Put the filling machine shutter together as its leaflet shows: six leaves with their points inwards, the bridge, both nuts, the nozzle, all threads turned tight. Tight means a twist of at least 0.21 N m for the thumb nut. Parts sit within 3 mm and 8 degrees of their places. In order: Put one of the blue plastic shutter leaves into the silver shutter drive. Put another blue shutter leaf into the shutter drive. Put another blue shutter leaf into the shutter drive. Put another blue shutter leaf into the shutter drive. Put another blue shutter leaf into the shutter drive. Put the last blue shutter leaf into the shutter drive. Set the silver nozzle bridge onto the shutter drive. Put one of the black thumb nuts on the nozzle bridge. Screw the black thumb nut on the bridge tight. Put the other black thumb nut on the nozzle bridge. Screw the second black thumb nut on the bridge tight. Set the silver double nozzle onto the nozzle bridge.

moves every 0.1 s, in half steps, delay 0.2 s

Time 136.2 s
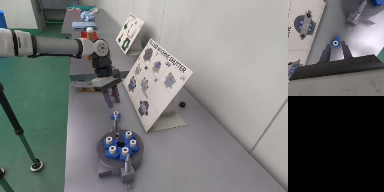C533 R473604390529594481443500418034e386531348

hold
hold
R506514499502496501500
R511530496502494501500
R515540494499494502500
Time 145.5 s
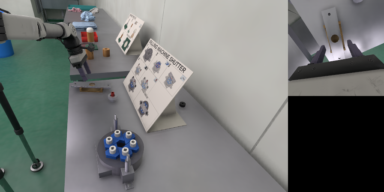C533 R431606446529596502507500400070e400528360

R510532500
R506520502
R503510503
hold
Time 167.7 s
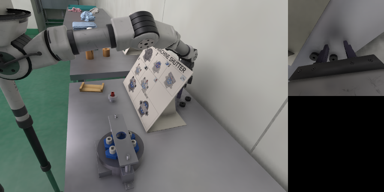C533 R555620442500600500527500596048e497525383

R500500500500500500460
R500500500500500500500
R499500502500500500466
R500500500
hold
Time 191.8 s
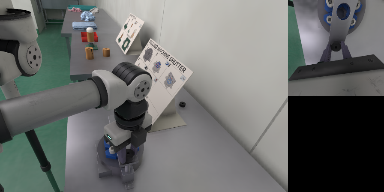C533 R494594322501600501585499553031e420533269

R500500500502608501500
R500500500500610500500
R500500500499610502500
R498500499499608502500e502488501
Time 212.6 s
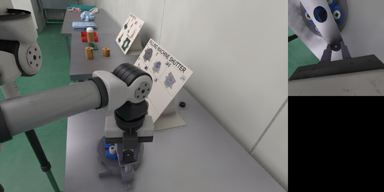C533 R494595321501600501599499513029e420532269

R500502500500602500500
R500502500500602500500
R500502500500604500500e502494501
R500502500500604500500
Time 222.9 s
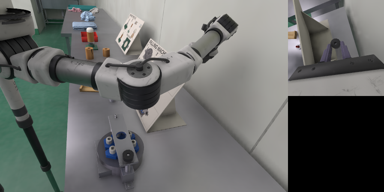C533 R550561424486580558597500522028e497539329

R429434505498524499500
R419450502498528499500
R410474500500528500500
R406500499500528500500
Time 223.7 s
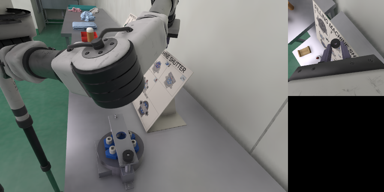C533 R515551426512580559598498482028e484525307

R450554498503518500500
R467538499503514500500
R484520500
hold
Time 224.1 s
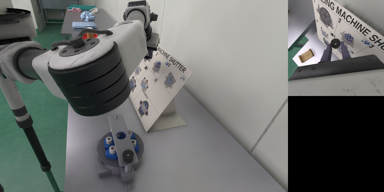C533 R503562426521578559595498469028e480524302

R500500500500500500500
hold
B499500499
B493500493
B481499481
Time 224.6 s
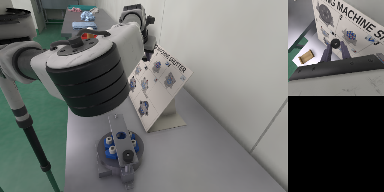C533 R503563426521578559595498468028e480524302

B468499466
B456499454
B447500445
B440500439
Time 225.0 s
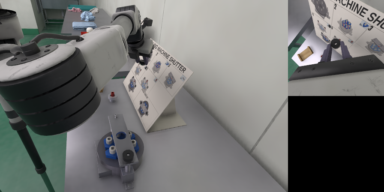C533 R498563408527578556591498459028e464524287

B438501435
B438501435
B442500439
B449500446
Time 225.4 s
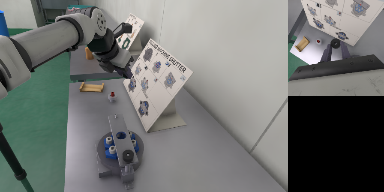C533 R481563374537578550582498443028e425524262

B458500456
B469499468
B483499481
hold
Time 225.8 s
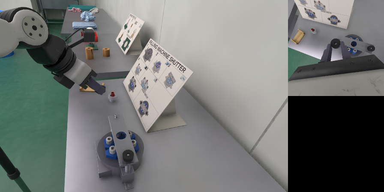C533 R465563352544578545573498432028e394524249

hold
hold
hold
hold
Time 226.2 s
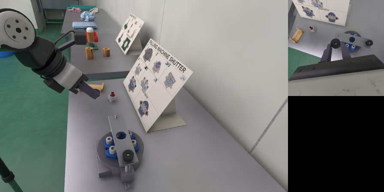C533 R465563350544578544572498431028e393524248

hold
hold
R508510506501504498500
R517522517501510498500
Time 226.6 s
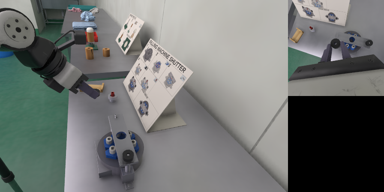C533 R465563350544578544572498431028e392524248

R530536529503514497500
R540548537504518495500
R543556539505518497500
R541554538505518497500
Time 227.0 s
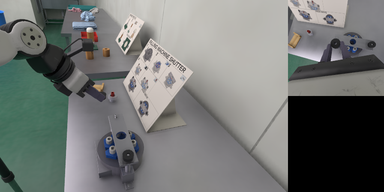C533 R471571356550577541565498424028e400524252

R532544528504516495500
R519532518503510497500
R509518508
hold
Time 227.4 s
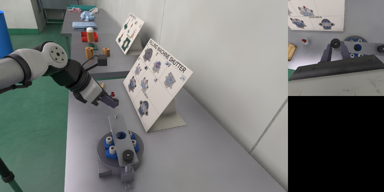C533 R478580362555574538557500418028e410530257

hold
hold
R500512500
R500524500
R499532502501502498500
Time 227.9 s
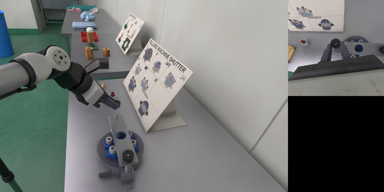C533 R478581362556574538557500418028e410531258

R497536500
R498534499
R500526500
R500518500
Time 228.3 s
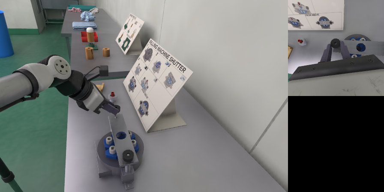C533 R478588362556573538556500417028e411537257

R500512500
R500506500
hold
hold
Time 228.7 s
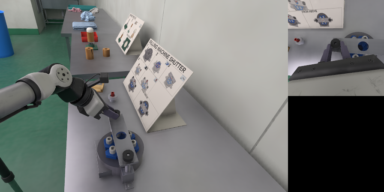C533 R478592362556573538556500417028e411539257

R500504500500500500519
hold
hold
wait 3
R500498500497500503500
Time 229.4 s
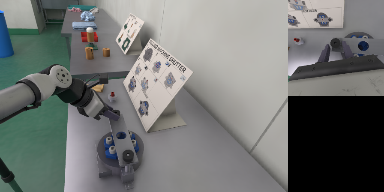C533 R478592362556573538556500417047e411539257

R500500500494500508500
R502502501490500515500
R503504500485500522500
R502504501483500525500
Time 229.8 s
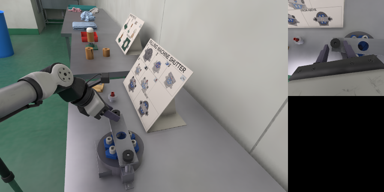C533 R478593362553577535556499417047e413535260

R502502501482500526500
R502502501480500528500
R502502501480500528500
R500500503480500528500
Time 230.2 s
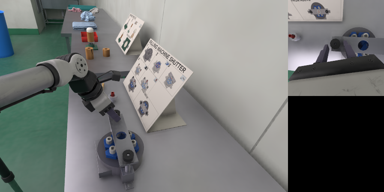C533 R479593362537589525556500417047e420528268

R500500500480500528500
R500500500480500528500
R502500501482500526500
R500500503484500523500
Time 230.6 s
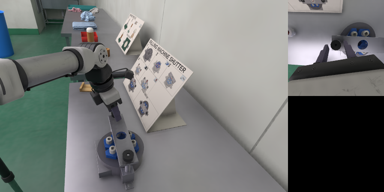C533 R479594363517598511556500417047e428524279

R500500500488500518500
R500500500491476511500
R500500500495432503500
R500500500500402500500
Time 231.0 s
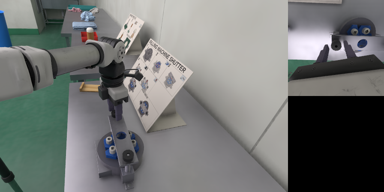C533 R479594363501600501558500419047e432524286

R500500500500392500500
R500500500500392500500
R500500500500392500500
R500500500500392500500
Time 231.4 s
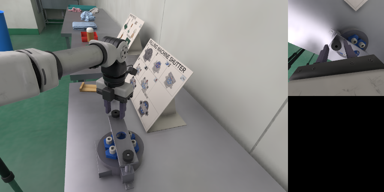C533 R479594363501600500597499477047e433527286

R500500500500392500500
R500500500500392500500
R500500500500392500500
R500500500499392502500
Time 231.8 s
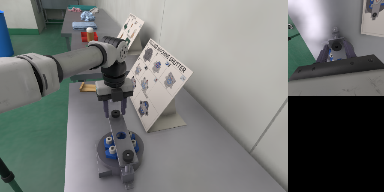C533 R479594363501600500583499555047e433530285

R500500500499392502500
R500502500502392501500
R500502500502392501500
R500500500500392500500
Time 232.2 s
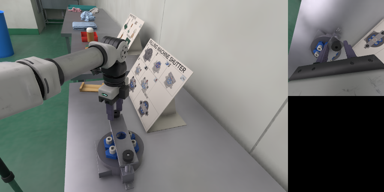C533 R479594363501600501517499599047e433532285

R500498500500392500500
R500500500500392500500
R500500500500402500500
R500500500500442500500
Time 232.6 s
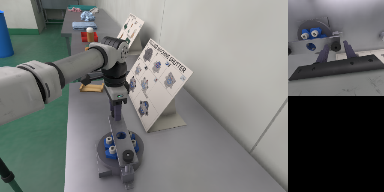C533 R479594363500600501440499580047e433534285

R500500500500480500500e502508501
hold
hold
R500500500
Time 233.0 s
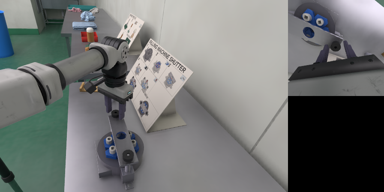C533 R479594363500600501415499553047e433535285

R500500500498504499500
R503500500498512499500
R503500500498514499500
hold
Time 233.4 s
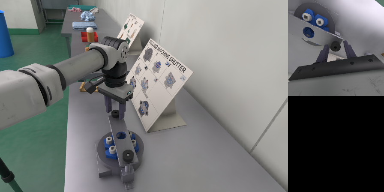C533 R479594363500600500417500555047e433535285

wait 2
R500500500500500500460
R500500500500500500460
R500500500500500500460
hold
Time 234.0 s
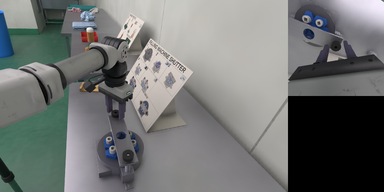C533 R479594363501600500419501559047e433535285

R500500500500500500466
R500500500
hold
R500504500
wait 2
R500504500500544500500
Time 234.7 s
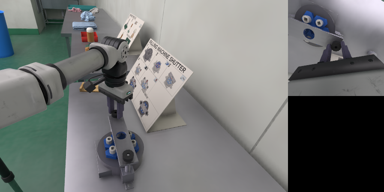C533 R479594363501600500419501559031e433535285

R500504500500586500500
R500504500500602500500
R500504500500604500500
R500504500500604500500
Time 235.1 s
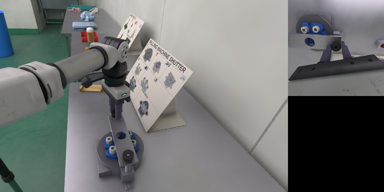C533 R479594363500600500458500591031e433534285

R500504500500604500500
R500504500500604500500
R500504500498604499500e500500500
R500504500498604499500
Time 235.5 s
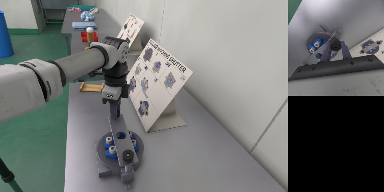C533 R479594363500600500533500594031e433532286

R500504500500604500500
R501504498500604500500
R501504498500606500500
R500504500500606500500
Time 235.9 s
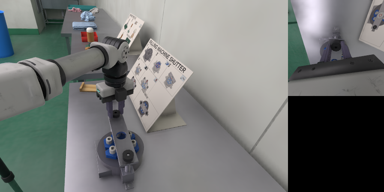C533 R479594363500600500590500544031e433531286

R498504499500604500500
R498504499500604500500
R498504499500604500500
R498504499500604500500
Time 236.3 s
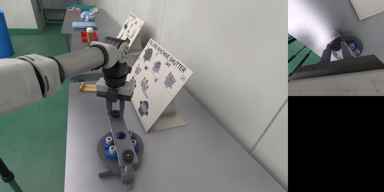C533 R479594363500600501595500468031e433529286

R498504499500604500500
R498504499499604502500
R498504499499604502500
R498504499500604500500
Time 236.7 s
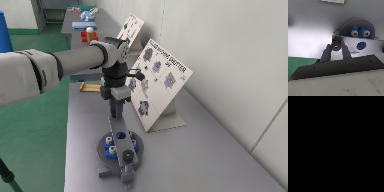C533 R479594363500600501546501411031e432526286

R498504499500604500500
R498504499499606502500e499490504
R498504499499606502500
R498504499500604500500
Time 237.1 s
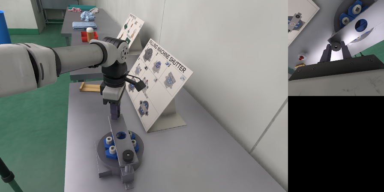C533 R479594363501600501470501405031e432522287

R500504500500604500500
R500504500499604502500
R500504500500604500500
R500504500500604500500
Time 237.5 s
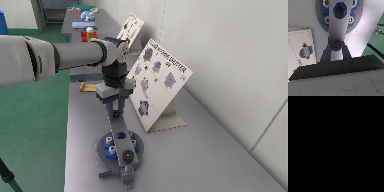C533 R479594363501600501412501453031e431518288

R500504500500596500513
R500504500500560500500e500494503
hold
R500504500500504500500
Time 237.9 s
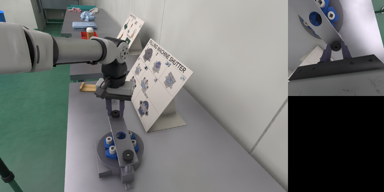C533 R479594363501600500401501515031e431515289

hold
hold
R500500500500492500500
R500500500500454500500
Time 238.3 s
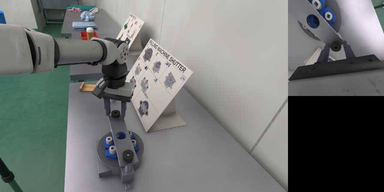C533 R479595363501600500401501517044e431515289

R500500500500414500500
R500500500500394500500
R500500500500390500500
R500500500500390500500
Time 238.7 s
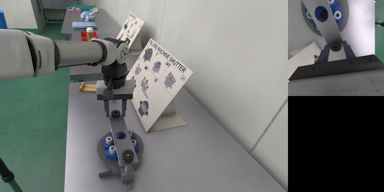C533 R479595363501600500407501464044e431518288

R499500502500392500500
R500500500500392500500
R500500500500390500500
R500500500500390500500
